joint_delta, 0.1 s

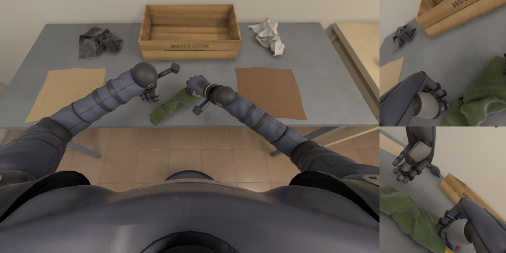R joints 26 27 -52 104 19 -41 21, 531 0 34, 30 24 -92, 71 59 38, 0, tips 14 43 123, 21 51 126, 3 49 125, -13 47 122, -28 49 109. L joints 41 33 -58 113 27 -103 85, 479 145 53, -18 -10 -98, -86 -46 21, 0, tips 15 -42 124, 21 -53 126, 4 -51 125, -13 -51 122, -28 -53 110. Torso joints 708. Base. Head 0 66. Camera 110 0 596, 41 0 -91, 0 -100 0

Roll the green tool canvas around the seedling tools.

R569548438476649572412500t502509497i499492497m500497499r500500500l500500500 L506503497511496499491504t500506500i500496499m500494500r500493500l500495500 B500500500
